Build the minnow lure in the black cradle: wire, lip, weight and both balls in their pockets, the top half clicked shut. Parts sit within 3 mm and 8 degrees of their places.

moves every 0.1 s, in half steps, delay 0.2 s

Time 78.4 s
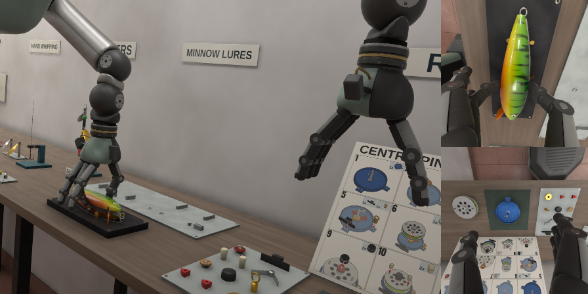C507 R550521374499600499418500557126t500425645i523574647m500574647r477574647e539419308 L436567468500600500563500578043t500531645i523421645m500471646r477421644e381452494

L496500502505500493500
L494502503510500481500
L494502501508500481500
L496502500
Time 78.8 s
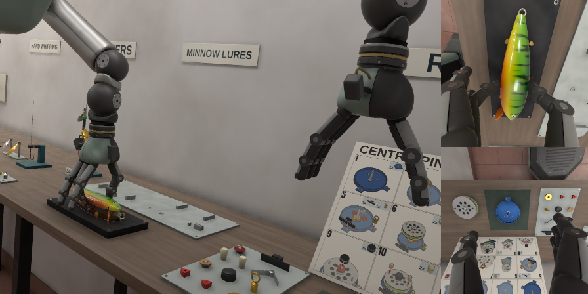C507 R550521374499600499418500557126t500425645i523574647m500574647r477574647e539419308 L436567469504600502562495578043t500531645i523421645m500471646r477421644e380452494

hold
L502502498
L502502500498500502500
L500502500493500505500
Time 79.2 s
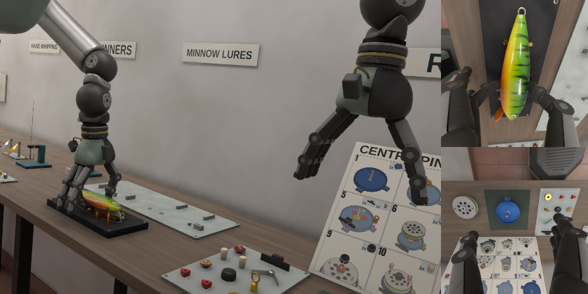C507 R550521374499600499418500557126t500425645i523574647m500574647r477574647e539419308 L435568469511599505562489578043t500531645i523421645m500471646r477421644e374453495

L500502502491500509500
L500502502491502511500
L500502500495500509500
L498504500499500506500
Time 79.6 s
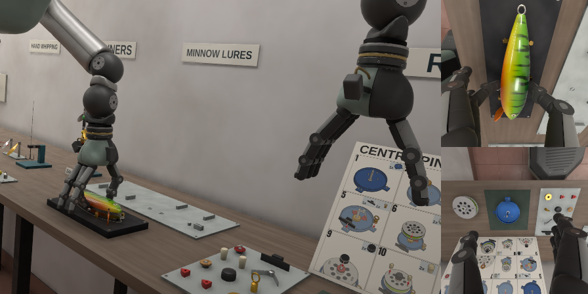C507 R550521374499600499418500557126t500425645i523574647m500574647r477574647e539419308 L436568469506600500563497578043t500531645i523421645m500471646r477421644e376453495

L498504498502500502500
L496498500500500500500
hold
hold
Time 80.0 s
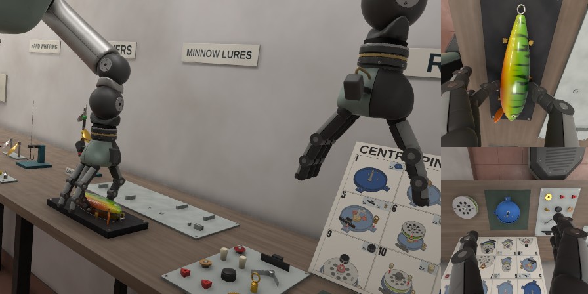C507 R550521374499600499418500557126t500425645i523574647m500574647r477574647e539419308 L436569469502600499563500578043t500531645i523421645m500471646r477421644e380453494

L498498498
hold
hold
L498494500
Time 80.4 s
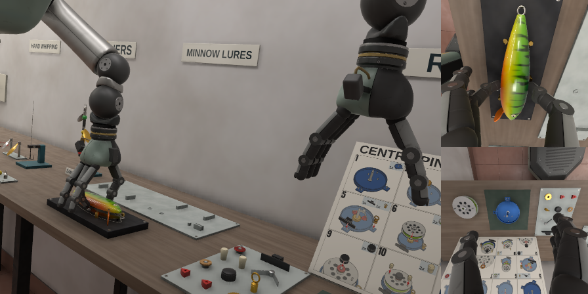C507 R550521374499600499418500557126t500425645i523574647m500574647r477574647e539419308 L436568469502600498563500578043t500531645i523421645m500471646r477421644e379453494

L498492500
hold
hold
hold
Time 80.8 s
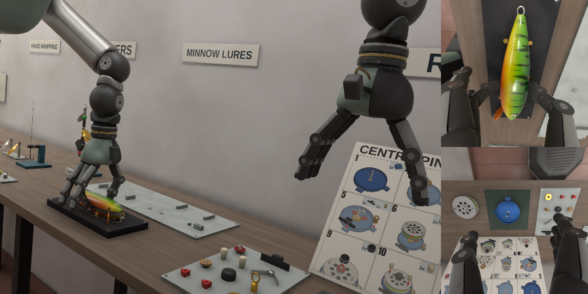C507 R550521374499600499418500557126t500425645i523574647m500574647r477574647e539419308 L436568469502600499563500578043t500531645i523421645m500471646r477421644e379452494

L494498499505500494500
L490498497512500485500
L490498497512500483500
L494500497
L500502500
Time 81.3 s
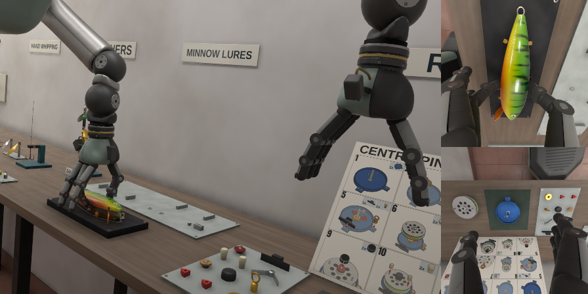C507 R550521374499600499418500557126t500425645i523574647m500574647r477574647e539419308 L436567469507600503563494578043t500531645i523421645m500471646r477421645e376453495

L504502500
L502500500498500502500
L500502500495500506500
L500502502493500509500
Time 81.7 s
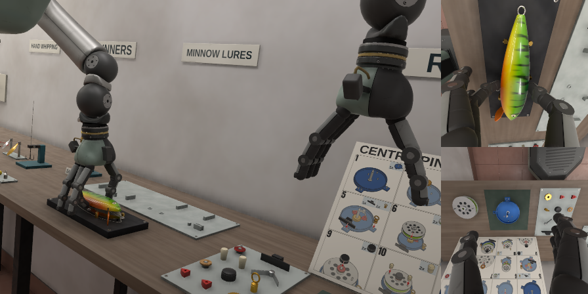C507 R550521374499600499418500557126t500425645i523574647m500574647r477574647e539419308 L436568469511599505562489577043t500531645i523421645m500471646r477421645e375453495

L498502502491500511500
L498502502493500509500
L500502500499500506500
L498502498
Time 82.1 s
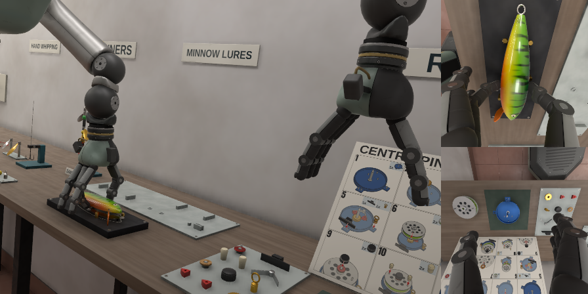C507 R550521374499600499418500557126t500425645i523574647m500574647r477574647e539419308 L436569469504600500563497578043t500531645i523421645m500471646r477421645e378453495

L498502498504500502500
hold
L498500500
hold
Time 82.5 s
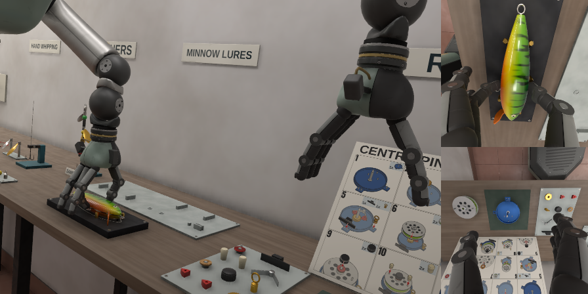C507 R550521374499600499418500557126t500425645i523574647m500574647r477574647e539419308 L436569469501600500563499578043t500531645i523421645m500471646r477421645e381454494

hold
hold
Lt500484496i500501500m500526492
Lt500494499m500509498
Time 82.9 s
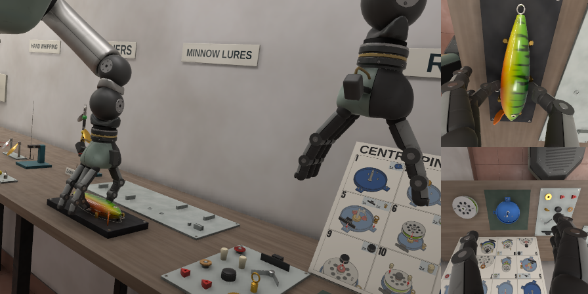C507 R550521374499600499418500557126t500425645i523574647m500574647r477574647e539419308 L436569469501600501563499578043t500531645i523421645m500471646r477421645e381454494

Lt500501500i500499500m500500501
Li500499500m500499500
Lt500501500
Lt500501500
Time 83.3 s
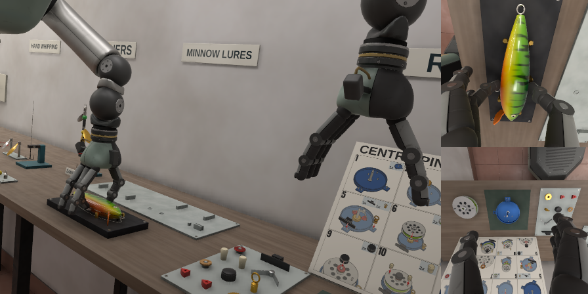C507 R550521374499600499418500557126t500425645i523574647m500574647r477574647e539419308 L436569469501600501563499578045t500532645i523422645m500469647r477421645e381454494

Lt500502500m500499500
L498492500
L498482500
L498474500
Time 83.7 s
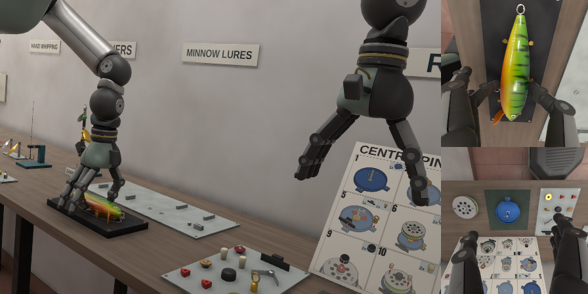C507 R550521374499600499418500557126t500425645i523574647m500574647r477574647e539419308 L436569469501600501563499578048t500534645i523421645m500468647r477421645e381454494

L496472498i500492496r500492496
L496480498i500486492r500484491
L498492500i500486492r500484490
Li500489492r500486490
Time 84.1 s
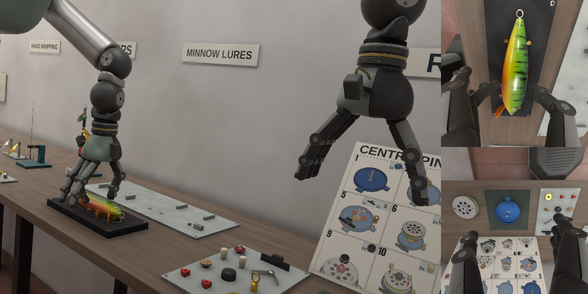C507 R550521374499600499418500557126t500425645i523574647m500574647r477574647e539419308 L436565469501600501563499578050t500535645i523419644m500467647r477420644e380451494

Li500491493r500491493
Lt500498500i500491492m500502500r500493494
Lt500495500m500505500
Lt500491500i500496497m500509500
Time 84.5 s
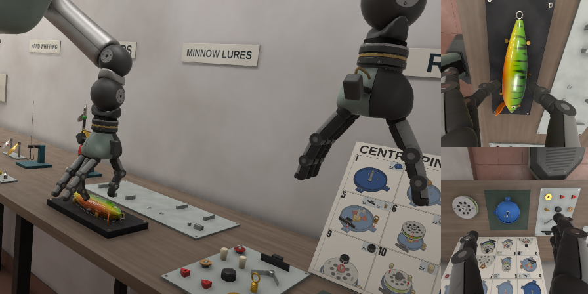C507 R550521374499600499418500557126t500425645i523574647m500574647r477574647e539419308 L436564469501600501563499578050t500535645i523404635m500467647r477402632e380450494

Lt500489500m500511500
Lt500488500m500511500r500499500
Lt500491498i500502502m500514496r500500501
Lt500499500i500501500m500501500r500500501
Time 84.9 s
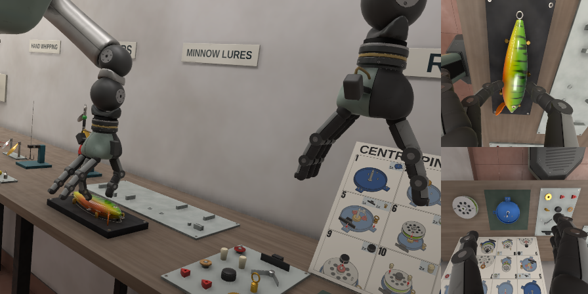C507 R550521374499600499418500557126t500425645i523574647m500574647r477574647e539419308 L436564469501600501563499578035t500527645i523397629m500475647r477398629e380450494

Lt500499500m500500501
L498504500t500495499m500506499
L498510500t500482493i500501500m500526488r500502502
L498514500t500499501i500496496m500500501r500499499
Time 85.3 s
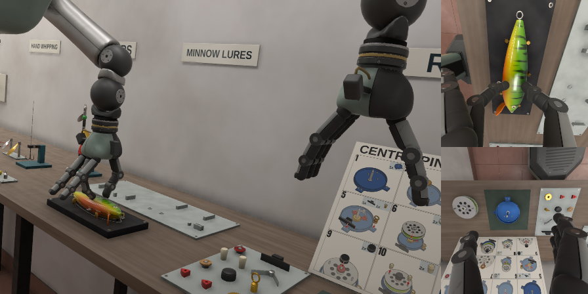C507 R550521374499600499418500557126t500425645i523574647m500574647r477574647e539419308 L436564469501600501563499578021t500521644i523400632m500482646r477398630e380450494

L498518502t500497499i500496497m500505499r500499499
L494522497t500506503m500488505r500498498
L492526497t500508504m500488504r500497497
L492528497t500509505i500497497m500486505
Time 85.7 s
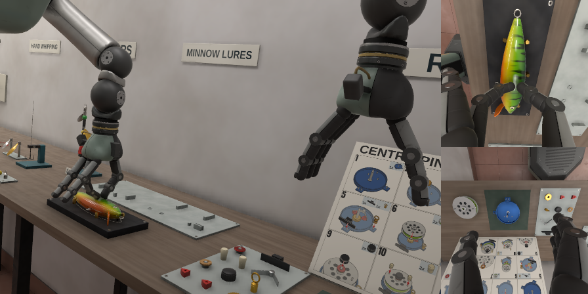C507 R550521374499600499418500557126t500425645i523574647m500574647r477574647e539419308 L437565469501600501563498578002t500513642i523402633m500493643r477400631e380451494

L493530495t500510505i500498498m500484506
L493532495t500512506m500483507
Lt500514506m500481507
Lt500515507m500479508
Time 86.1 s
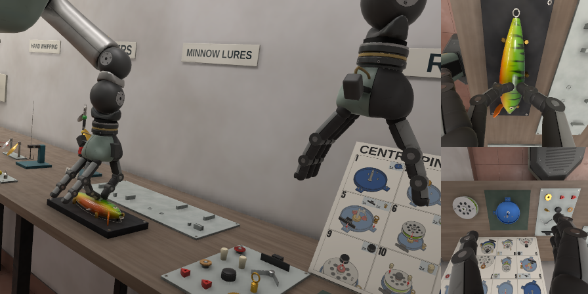C507 R550521373499600499418500557126t500425645i523574647m500574647r477574647e539418308 L437565470502600502563497578003t500512641i523398630m500492642r477400631e380452494

Lt500516507m500478508
Lt500518508m500476509
L491530495t500521507m500472508
L491520495t500526507m500467508
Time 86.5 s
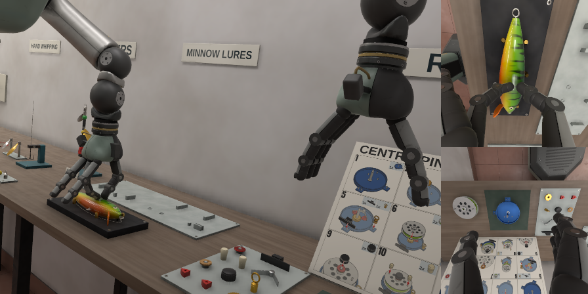C507 R550521373499600499418500557126t500425645i523574647m500574647r477574647e539418308 L437565470502600502563497578003t500512642i523397629m500491643r477400631e380452494

L491504495t500528507m500465508
L494478497t500529506m500464507
L493450495t500505500m500468505
L493426491t500490497m500499500
L490420485t500486496m500518497
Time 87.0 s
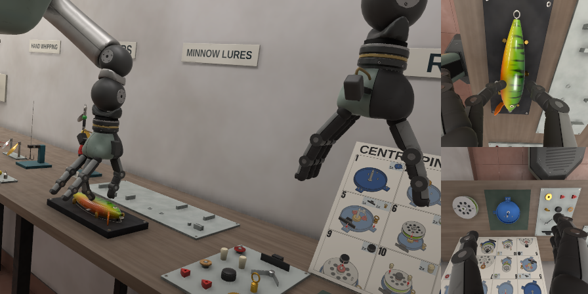C507 R550521374499600499418500557126t500425645i523574647m500574647r477574647e539419308 L436563469501600501563499578049t500535649i523397629m500468650r477400631e380450495

Re502496504 L486428478m500521496e492454501
L483440476m500514497
L484456482
L487472486
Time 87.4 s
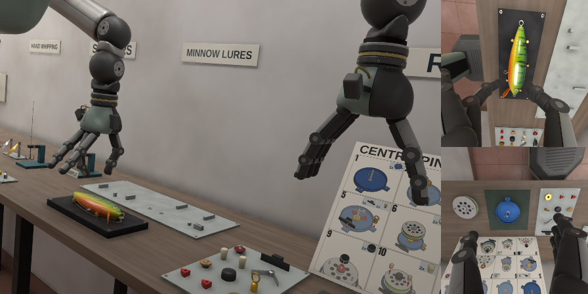C507 R550521374499600499418500557126t500425645i523574647m500574647r477574647e539419308 L435547466501600501563499578036t500525646i523397629m500472648r477400631e376441495

L493486493
Lt500499500
hold
hold
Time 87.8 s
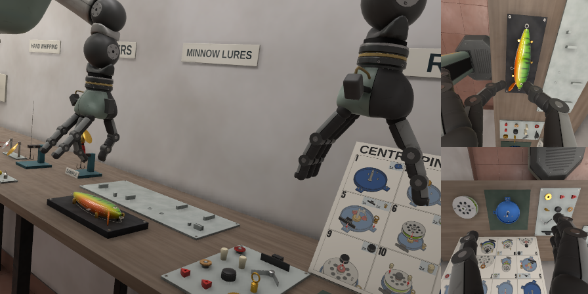C507 R550521374499600499418500557126t500425645i523574647m500574647r477574647e539419308 L432540463501600501563499578028t500523645i523397629m500478647r477400631e375437496

hold
hold
L496500498
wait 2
L498500500
hold
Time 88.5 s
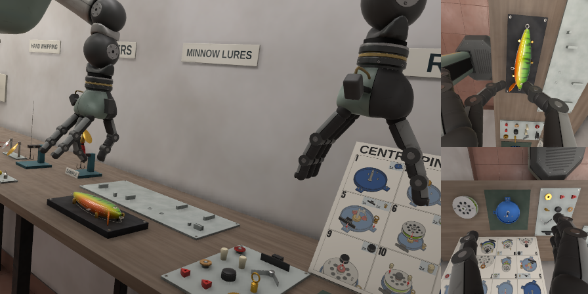C507 R550521374499600499418500557126t500425645i523574647m500574647r477574647e539419308 L432540463500600501563499578027t500523645i523397629m500478647r477400631e375437496

hold
hold
hold
hold
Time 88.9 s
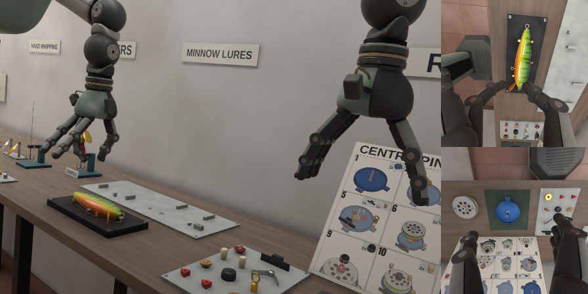C507 R550521374499600499418500557126t500425645i523574647m500574647r477574647e539419308 L432541463500600501563499578027t500523645i523397629m500478647r477400631e375437496

hold
hold
hold
hold
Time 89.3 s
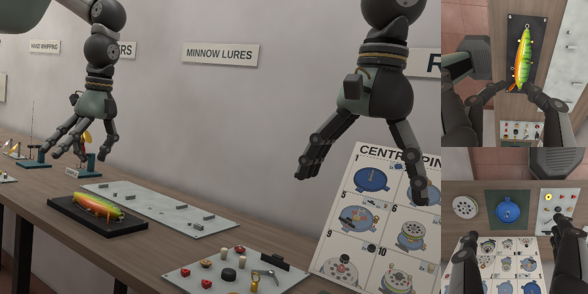C507 R550521374499600499418500557126t500425645i523574647m500574647r477574647e539419308 L432541463500600501563499578027t500523645i523397629m500478647r477400631e375437496

done
